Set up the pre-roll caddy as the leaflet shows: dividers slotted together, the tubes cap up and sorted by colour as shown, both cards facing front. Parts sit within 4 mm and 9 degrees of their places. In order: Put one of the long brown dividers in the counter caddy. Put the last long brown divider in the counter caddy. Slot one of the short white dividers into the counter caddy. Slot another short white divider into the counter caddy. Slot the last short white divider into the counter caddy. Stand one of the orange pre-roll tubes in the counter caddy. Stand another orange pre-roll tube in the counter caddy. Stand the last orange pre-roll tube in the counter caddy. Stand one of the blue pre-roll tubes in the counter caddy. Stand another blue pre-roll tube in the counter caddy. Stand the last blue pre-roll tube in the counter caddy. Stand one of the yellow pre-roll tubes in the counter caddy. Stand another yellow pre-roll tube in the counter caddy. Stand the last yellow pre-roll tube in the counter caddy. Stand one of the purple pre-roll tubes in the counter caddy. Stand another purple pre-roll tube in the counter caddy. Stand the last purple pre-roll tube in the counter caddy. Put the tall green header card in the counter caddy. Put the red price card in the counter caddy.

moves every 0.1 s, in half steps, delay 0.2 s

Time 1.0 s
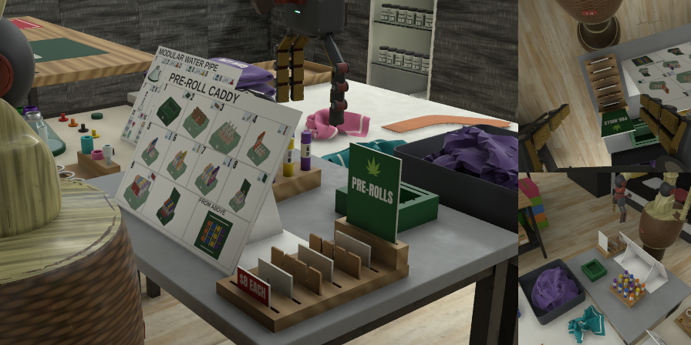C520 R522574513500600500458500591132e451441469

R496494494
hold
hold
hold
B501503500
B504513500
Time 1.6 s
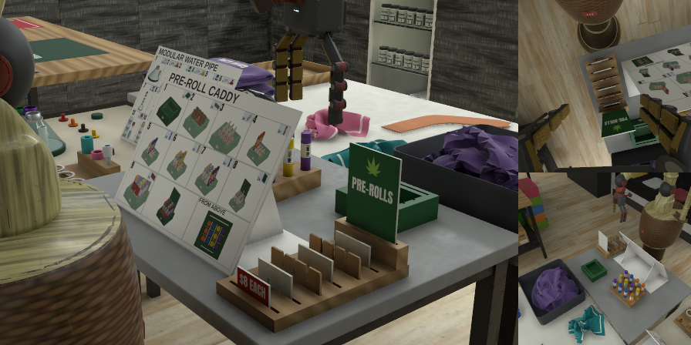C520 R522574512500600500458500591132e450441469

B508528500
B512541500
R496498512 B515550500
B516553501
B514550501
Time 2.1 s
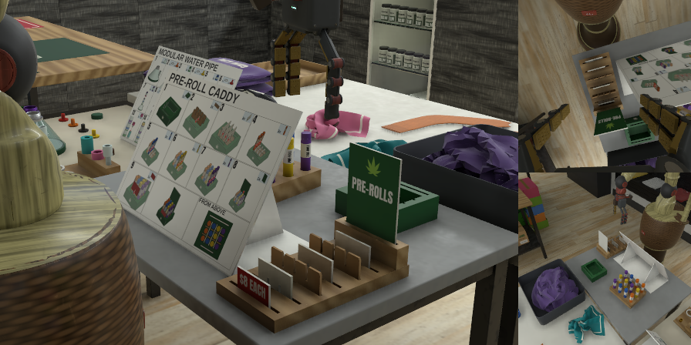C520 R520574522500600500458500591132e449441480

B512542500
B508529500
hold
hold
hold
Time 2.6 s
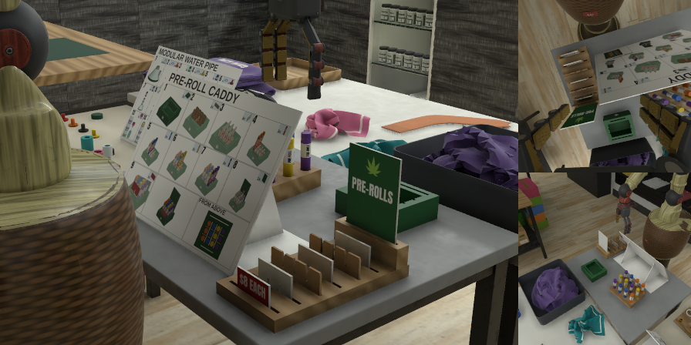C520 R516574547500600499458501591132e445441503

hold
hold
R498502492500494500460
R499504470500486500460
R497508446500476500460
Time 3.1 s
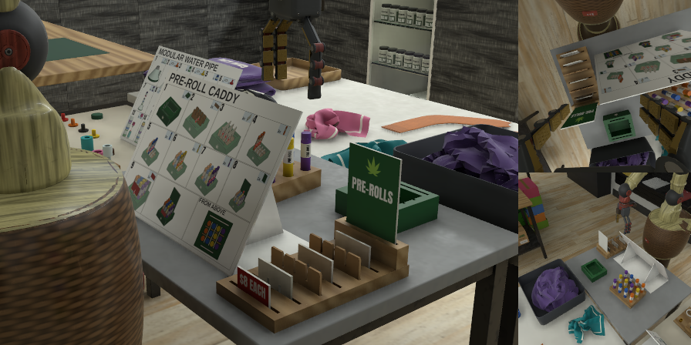C520 R516574547500600500458500591132e445441504

R497510434500468500500
R498512432500464500460
R499512438500462500460
R499512448500462498460
R499510456498462498460
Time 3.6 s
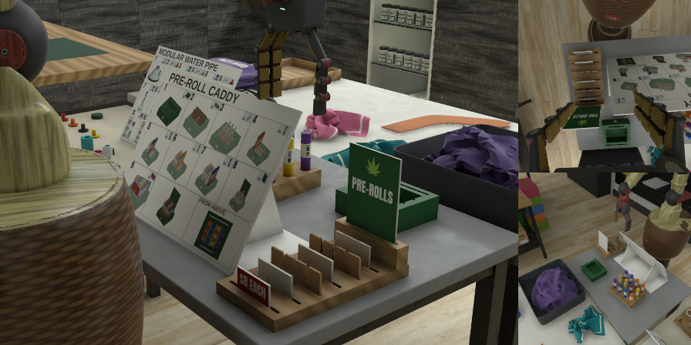C520 R516577534500600500438500578112e444440500

R499510464498462500460
R499512468500462500460
R499514472500462500460
R499516474498462500460
R499520476498462498460
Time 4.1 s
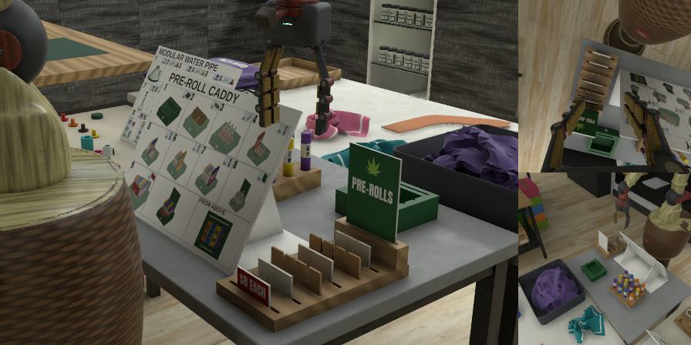C520 R516580524500600500415500552076e444441497

R499524476500462498462
R496528478500462500500
R496530480500462500500
R498532480500462500500
R498534482500462500500
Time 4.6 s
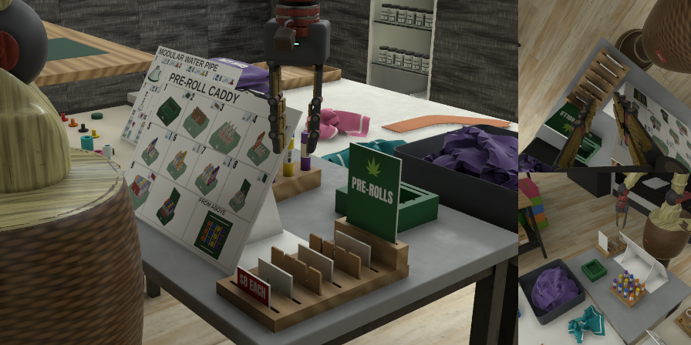C520 R517587518500600500402500519031e447442496

R498540484500462500500
R498544484500462498500
R498548486500462498500
R496552488500462498500
R496560488500462500500
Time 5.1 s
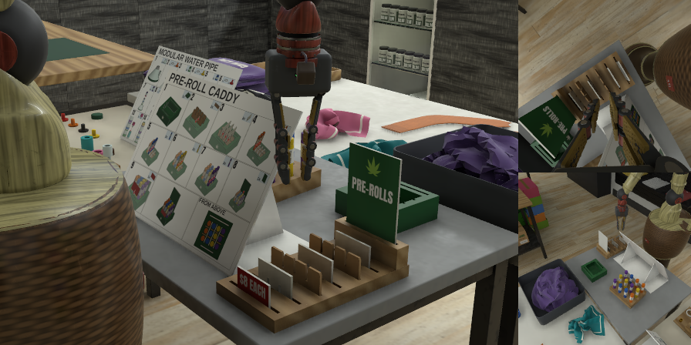C520 R517598513500600500401500484020e455446497

R498564490500462500500
R498572492500464500500
R498572494500466498500
R496560496500474498500
R498540498500484498500
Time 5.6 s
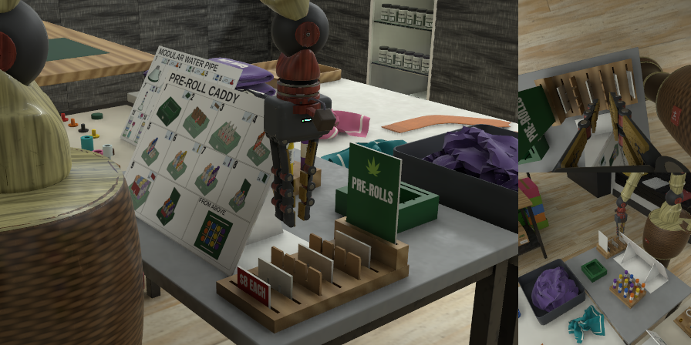C520 R517615511499600500413499451020e468454499

R498520498500492498500
R498508498
hold
hold
R498498500
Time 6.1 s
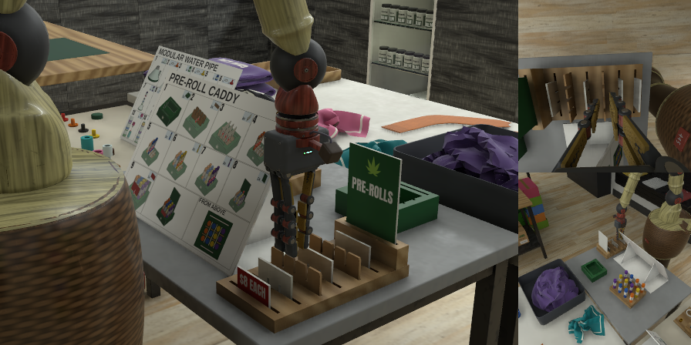C520 R517625511500600500421500439020e475460501

hold
hold
hold
hold
R498496500
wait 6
R502514498
R504530496
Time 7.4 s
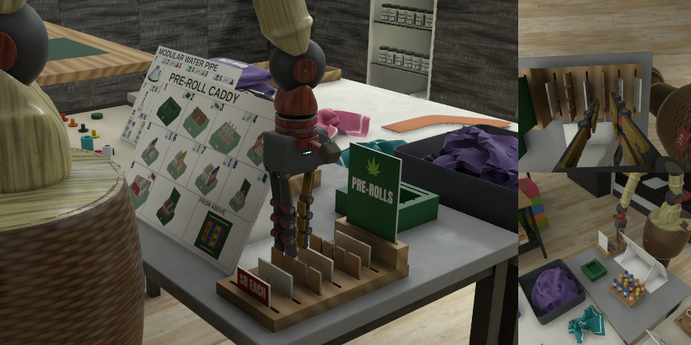C520 R516625511500600500421500439020e475461501

R502540496500498500500
R502536498500498500479
R498524498
R498508498
hold
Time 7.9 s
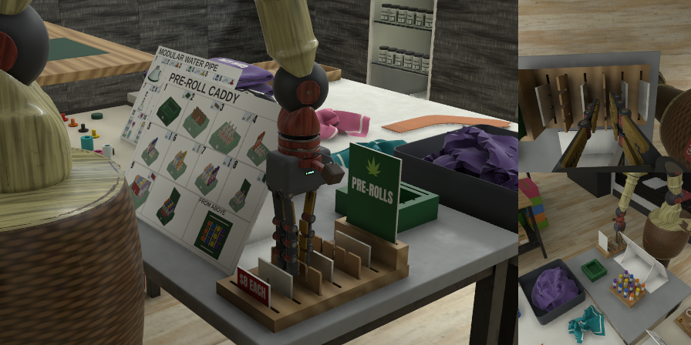C520 R517634511499600500421499438020e481466502

hold
R498498500
hold
hold
R498496500
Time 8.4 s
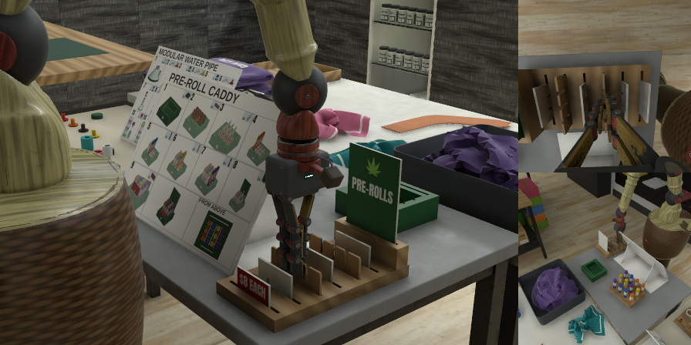C520 R517635511500600500421500438004e482467502

R498484500
R498468498
R498446498
R498432498
R500434500
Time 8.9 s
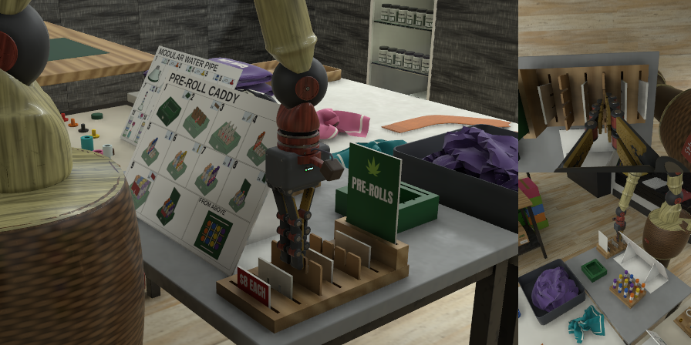C520 R517630511500600500421500438003e480465502

R500448500
R500468500
R500482498
R498492498
hold
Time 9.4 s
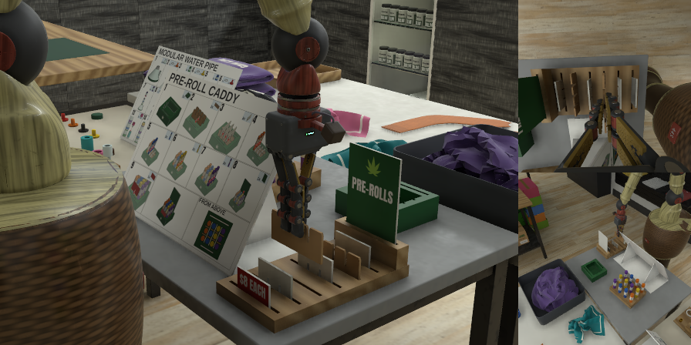C520 R517618511500600500421500438003e470456499

hold
R498482498
R500464500
R502434502
R504412504
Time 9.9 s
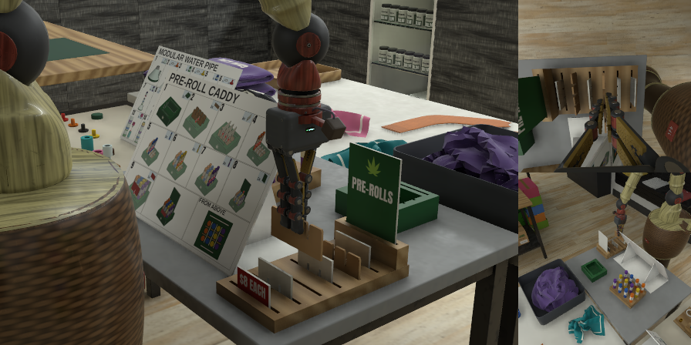C520 R517615511500600500421500438003e469455499

R510398510
R520396520
R533400533
R545412545
R559438557
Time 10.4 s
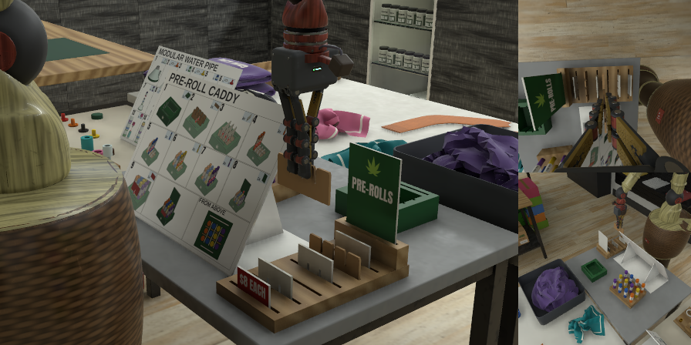C520 R520592514500600500421500439003e454445496

R568462570502500500500
R574484576
R574494580
R568500582
R564500583
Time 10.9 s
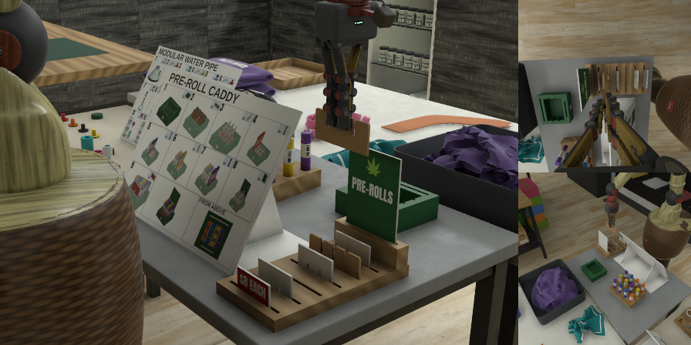C520 R537580531499600499421499439003e458446502

R560500587
R556500591
R550500595
R548500597
R542504597
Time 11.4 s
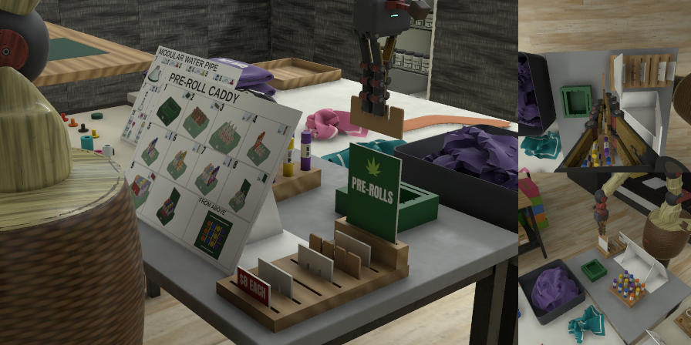C520 R554581555500600499421499439003e473455514

R538510597
R534528591
R530550581
R525574563
R519590544
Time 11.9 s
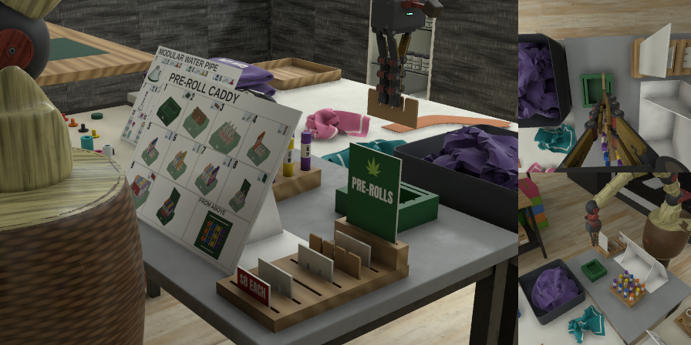C520 R564586581500600499421499439003e484468528

R511600528
R504602516
R500594506
R500578502
R500554498
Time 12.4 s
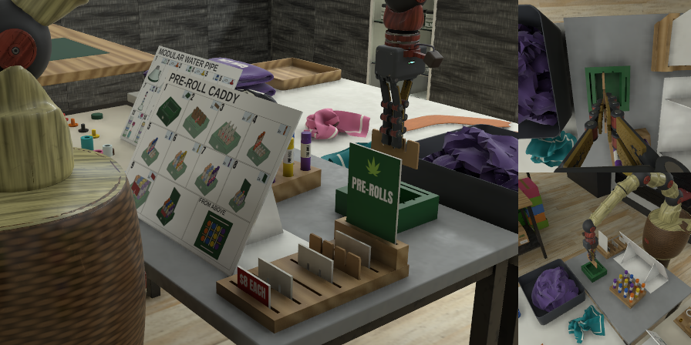C520 R568611591499600500421499439003e493485539

R498534496
R498516496
R498506496
R498500496
hold
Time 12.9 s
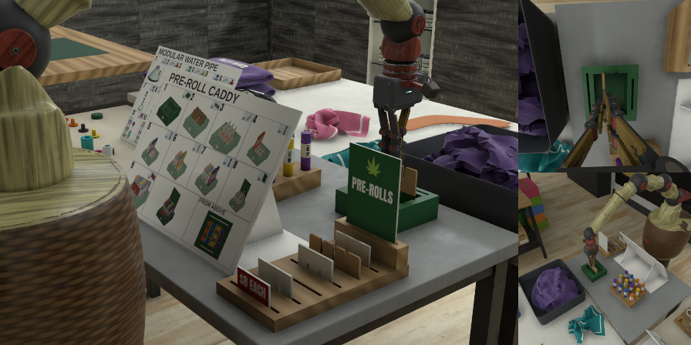C520 R569622591500600500421500439003e496493541

hold
hold
hold
hold
R500496496
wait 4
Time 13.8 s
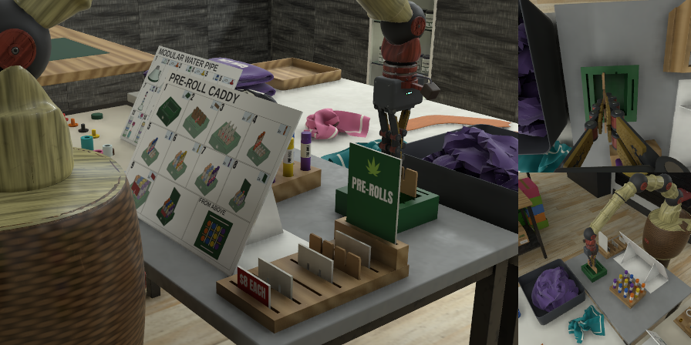C520 R569623591500600500421500439003e496494541

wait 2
R496498496
R496502494500502500500
R496504496
R498502498
R500500498
R500498498
R500500498
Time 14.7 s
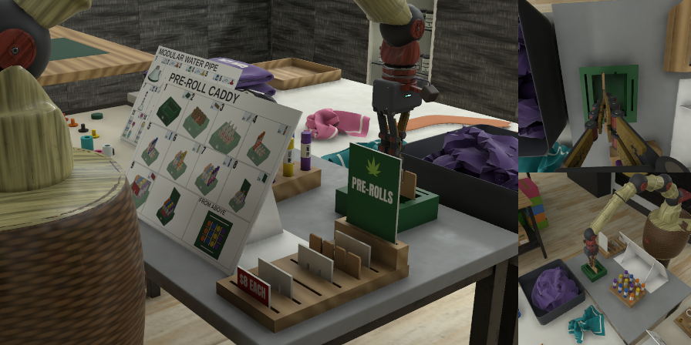C520 R568624591500600500421500439003e496494541

R498502498
hold
R498498496
R498496496
hold
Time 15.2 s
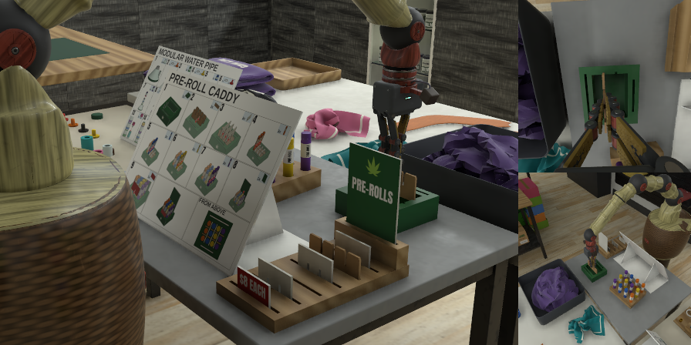C520 R568625591500600500421500439003e497495542

R498498498
R498506498
R498518498
R498530496
R498532496
R498524496
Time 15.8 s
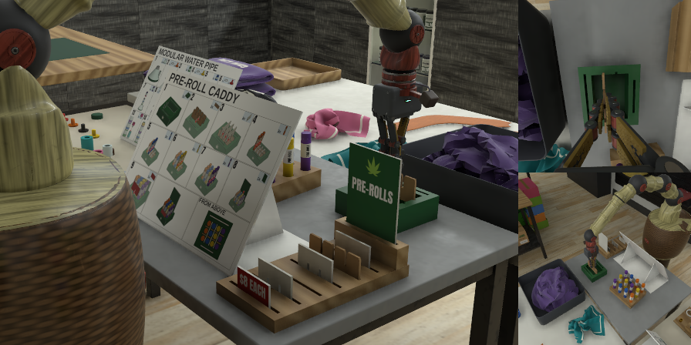C520 R568627591500600500421500439003e497496542

R498514496
hold
hold
R498498498
R498498498
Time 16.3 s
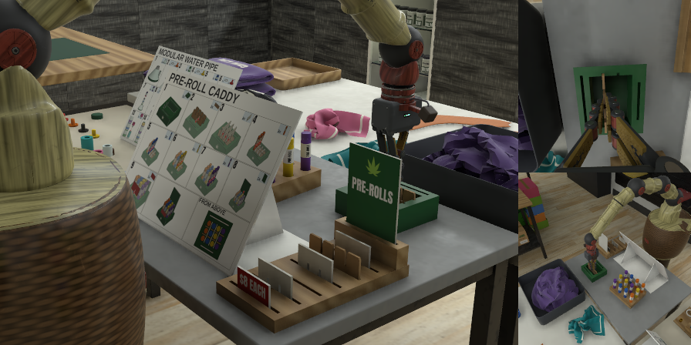C520 R568633591500600500421500439003e499500543

hold
hold
R498496498500500500514
R498496498500500500507
hold
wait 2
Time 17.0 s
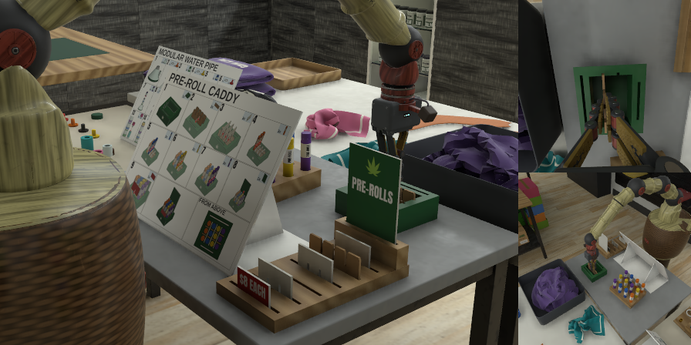C520 R568633591500600500421500439003e499500543

hold
hold
hold
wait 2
R498482496
R498462496500500500507
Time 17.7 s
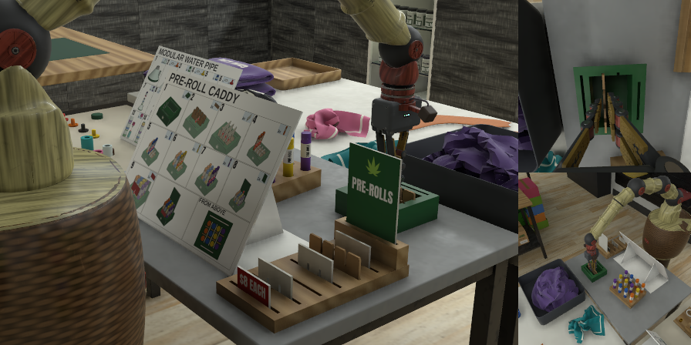C520 R568633591500600500421500439013e499500543

R500430496
R498404494
R496388490
R490386482
R485388470
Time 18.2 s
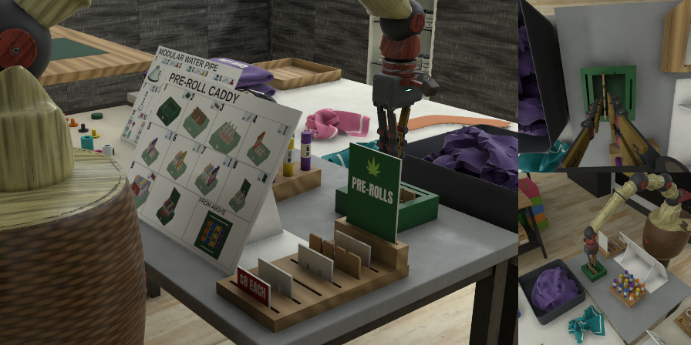C520 R568618590501600500421500439013e496492541

R479394458
R469412439
R460430421
R452456407
R448476401
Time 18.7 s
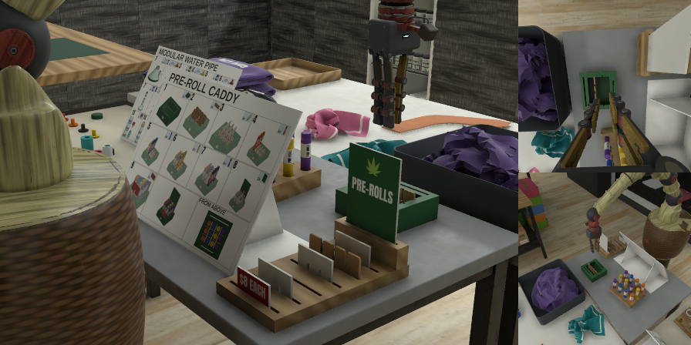C520 R563593580501600500421501439020e486472531

R446492397
R448494397
R446494397
R446496397
R448506399
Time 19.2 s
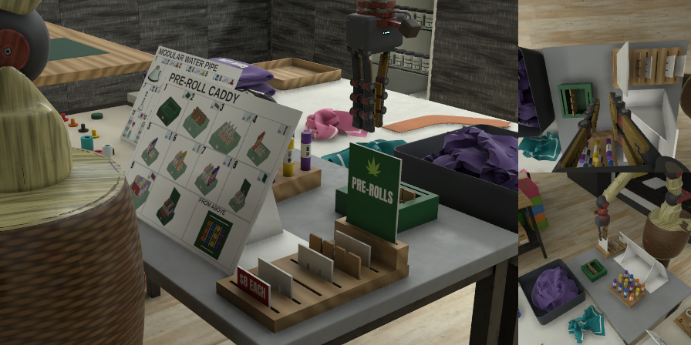C520 R549588554501600501421501439020e474458516

R450524403
R458550415
R466576431
R475594451
R483602468
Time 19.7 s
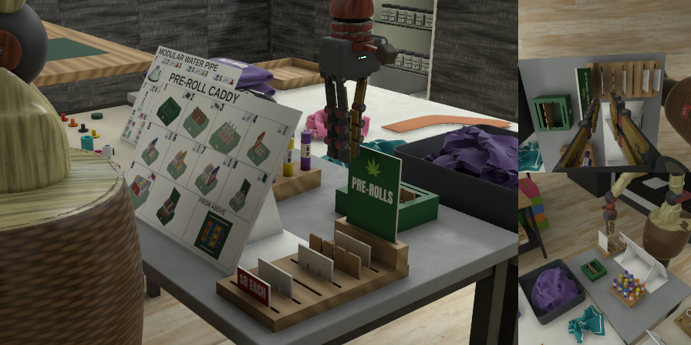C520 R537596530500600501421501439020e467452505

R486602480500498500500
R492594490
R494570496
R496546498
R498522498
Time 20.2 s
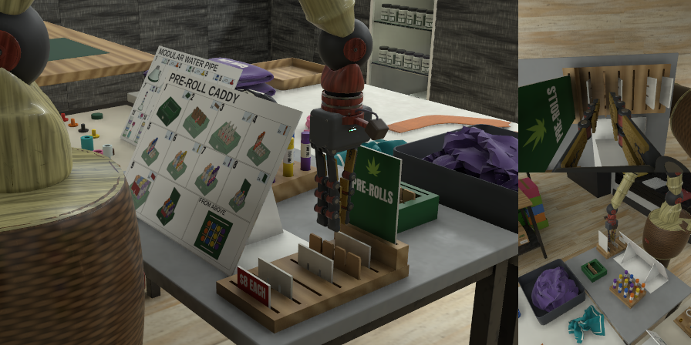C520 R534622523499600500421500438020e479463506

R498510498
hold
hold
hold
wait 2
R498498500
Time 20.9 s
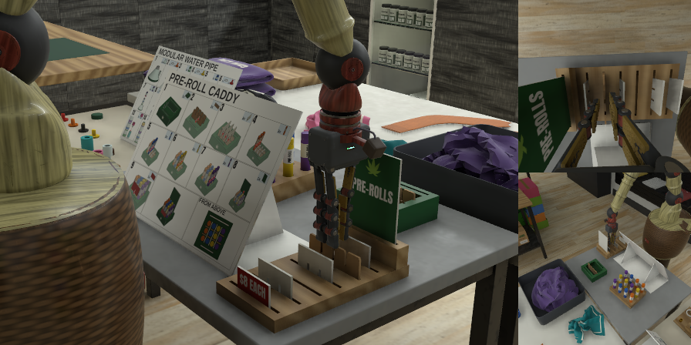C520 R534627523500600500421500439020e483468507

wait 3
R498510498
R498522498
R498530498
R500526500500500500480
R498518500
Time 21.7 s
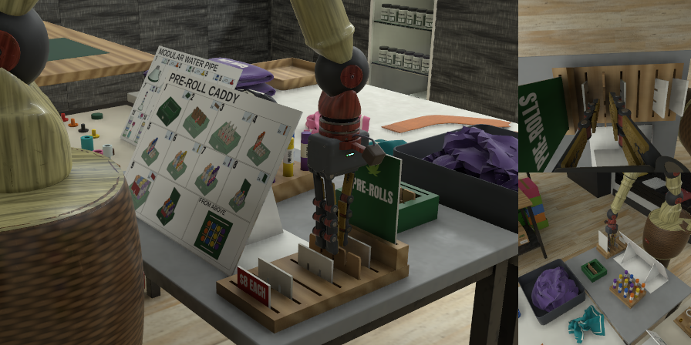C520 R534631523500600500421500438020e485470508

R498506498
hold
Re514498508
hold
hold
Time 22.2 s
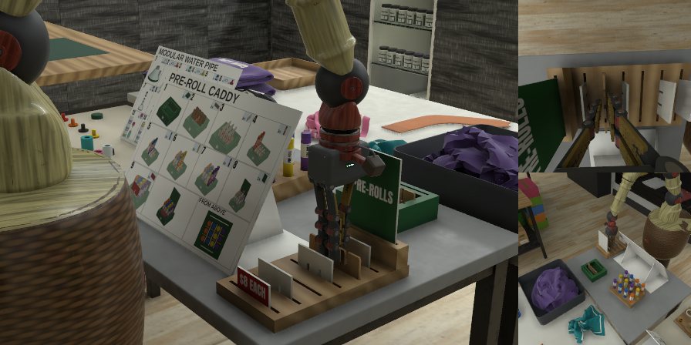C520 R534635523500600500421500438007e487473508

hold
R498496500
R498484500
R498468498
R498446498
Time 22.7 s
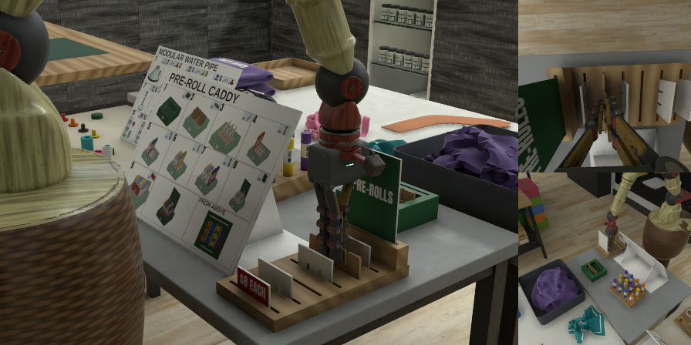C520 R534634524500600500421500439003e488472509

R498432498
R500434500
R500448500
R500468498
R500480498
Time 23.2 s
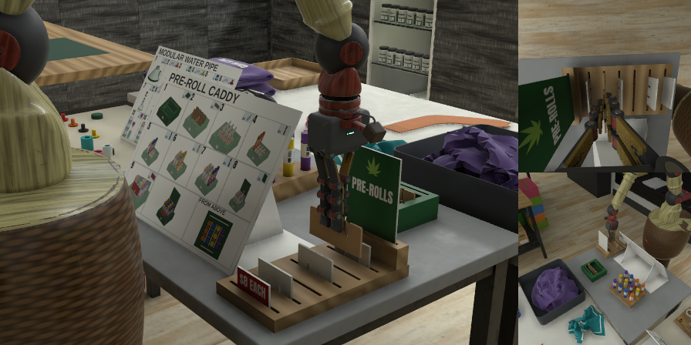C520 R534622523500600500421501439003e480464506

hold
hold
hold
R498480500
R500460500
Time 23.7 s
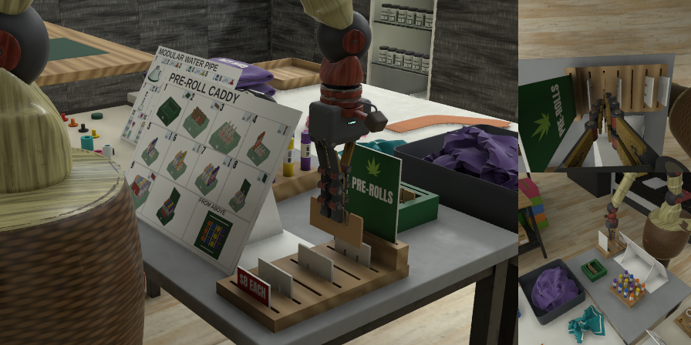C520 R534617523500600500421500438003e478461506

R500430502
R500408504
R504392510
R508388518
R515392532
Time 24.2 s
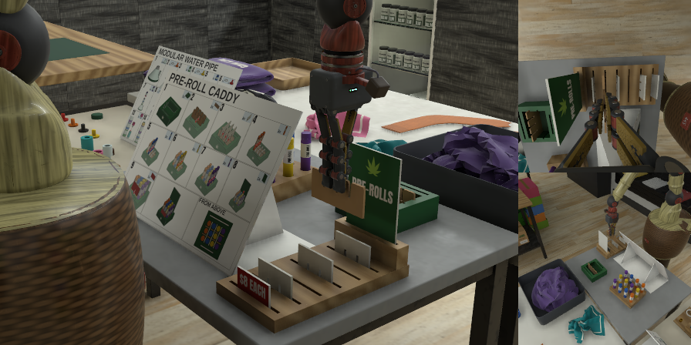C520 R534602524500600500421501439003e470454503

R523404547
R533432567
R540464585502500500500
R544496595
R544518597
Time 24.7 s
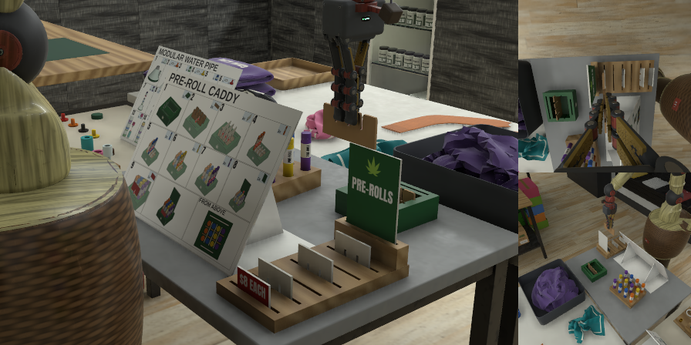C520 R540579537500600500421500438003e461447504

R544528597
R544530595
R544532595504502498500
R542536593
R540550585504500498500
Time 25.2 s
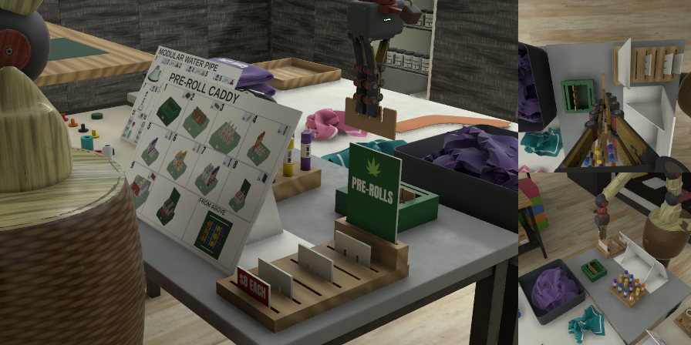C520 R552585563499600500421500439003e473457518

R536566577
R529584559
R519594542
R510594522
R504582510
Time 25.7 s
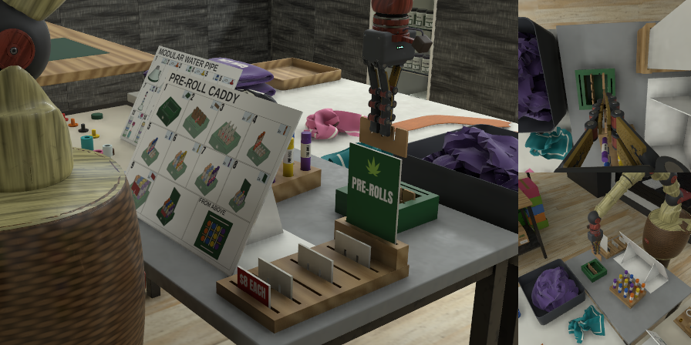C520 R562602583499600501421500439003e486474532

R500560502
R500536498
R500518496
R498508496
hold
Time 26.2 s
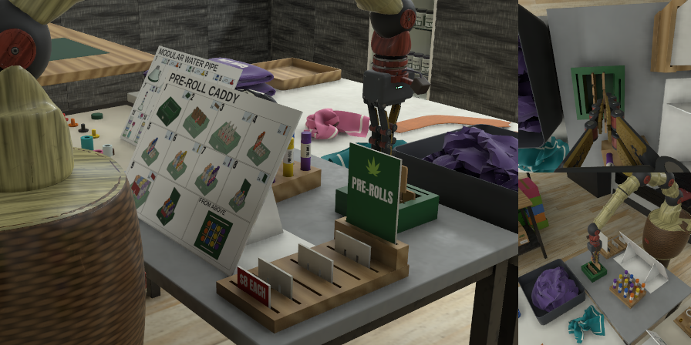C520 R563619586500600502421501439003e492486537

R498500498
hold
hold
hold
hold
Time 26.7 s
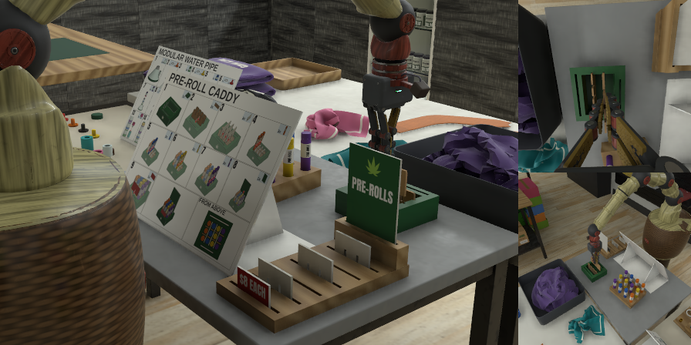C520 R563620586500600502421501439003e493487538

R498494496
R498494494
hold
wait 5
R498502498
R498506498
